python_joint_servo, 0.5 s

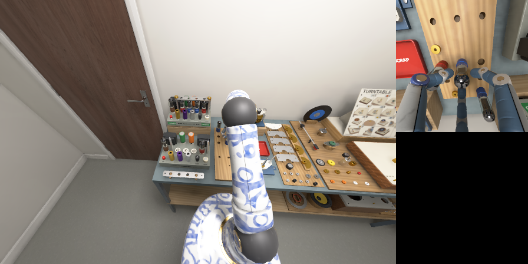R joints -16 44 -27 87 22 55 -71, 586 -16 963, 0 0 -100, 59 81 0, 38, tips 0 -27 146, 23 14 146, -24 13 147. Torso joints 590. Base. Head 3 48. Camera 19 155 1613, 67 4 -74, 5 -100 0
arm.servo_j([-0.287, 0.761, -0.476, 1.513, 0.390, 0.962, -1.242])
arm.gripper.move(0.038)
arm.move_thumb(0.000, -0.027, 0.146)
arm.move_index(0.023, 0.014, 0.146)
arm.move_middle(-0.024, 0.013, 0.147)
torso.move(0.590)
base.move(0.000, 0.000, 0.000)
head.move(0.055, 0.837)

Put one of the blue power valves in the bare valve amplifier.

arm.servo_j([-0.287, 0.760, -0.476, 1.517, 0.390, 0.959, -1.243])
arm.gripper.move(0.029)
arm.move_thumb(0.000, -0.023, 0.146)
arm.move_index(0.020, 0.012, 0.146)
arm.move_middle(-0.019, 0.011, 0.147)
